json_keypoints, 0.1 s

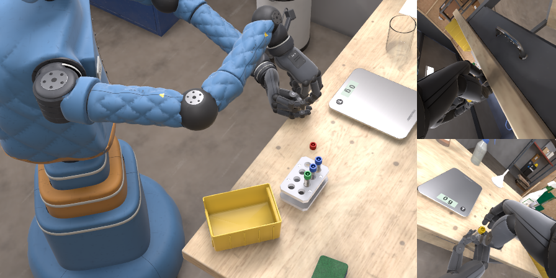R 657 -228 88, 0 0 -100, 63 -78 0, 27, tips 16 25 124, 25 68 125, 6 69 125, -13 40 67. L 669 -223 23, 85 -53 0, 53 85 0, 0, tips 25 -48 120, 25 -60 123, 6 -32 89, -14 -61 122. Camera 314 -1375 1409, 5 62 -78, 98 -17 -7
{"right": {"points": [656.5, -227.6, 208.0, 642.0, -209.7, 88.0, 671.1, -246.1, 88.1], "thumb": [16.4, 25.1, 123.8], "index": [25.4, 67.9, 124.7], "middle": [5.6, 68.5, 124.8], "ring": [-13.1, 40.1, 66.7]}, "left": {"points": [567.4, -160.0, 23.3, 674.6, -215.0, 22.7, 664.0, -232.0, 22.8], "thumb": [25.2, -48.1, 120.3], "index": [24.7, -60.1, 122.8], "middle": [5.6, -32.3, 88.7], "ring": [-13.8, -61.0, 121.8]}}

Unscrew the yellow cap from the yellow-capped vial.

{"right": {"points": [661.0, -225.4, 206.1, 646.3, -207.5, 86.0, 675.7, -244.1, 86.2], "thumb": [16.6, 25.2, 123.8], "index": [25.6, 67.7, 124.6], "middle": [5.6, 68.3, 124.4], "ring": [-13.2, 40.1, 66.1]}, "left": {"points": [567.5, -160.0, 22.7, 674.7, -214.9, 22.2, 664.0, -232.1, 22.2], "thumb": [25.2, -56.2, 116.8], "index": [23.9, -48.6, 118.4], "middle": [5.6, -38.8, 97.8], "ring": [-13.3, -53.7, 118.7]}}
